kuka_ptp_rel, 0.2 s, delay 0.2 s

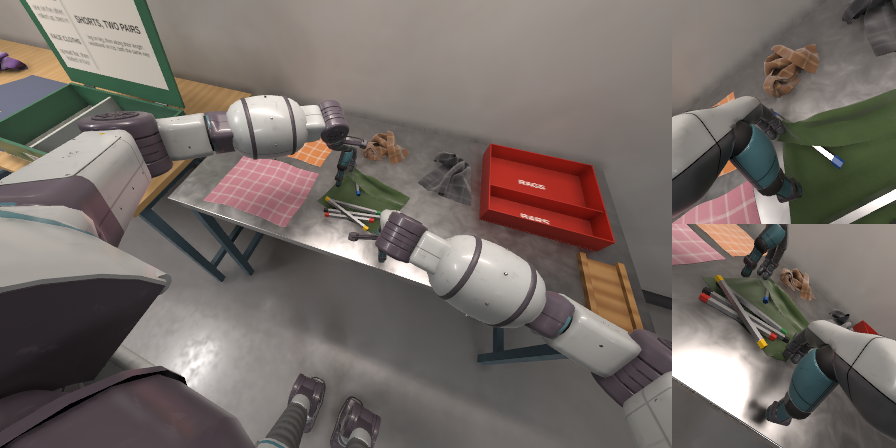R joints 64 31 -81 120 15 -88 73, 537 35 22, -1 -5 -100, 99 16 -2, 89, tips 21 3 153, 30 113 155, 6 113 154. L joints 78 49 -77 94 51 -66 52, 737 257 35, -23 -1 -97, -97 -5 23, 90, tips 21 -2 153, 30 -113 154, 6 -113 154. Torso joints 513. Base. Head 24 57. Camera 155 29 671, 49 22 -84, 41 -91 0

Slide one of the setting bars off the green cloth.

R: PTP_REL {A1 0.00, A2 -0.03, A3 -0.02, A4 0.03, A5 -0.03, A6 -0.06, A7 0.02}
R: GRIP(89.3)
L: PTP_REL {A1 0.28, A2 1.00, A3 0.43, A4 0.99, A5 0.62, A6 0.63, A7 -1.62}
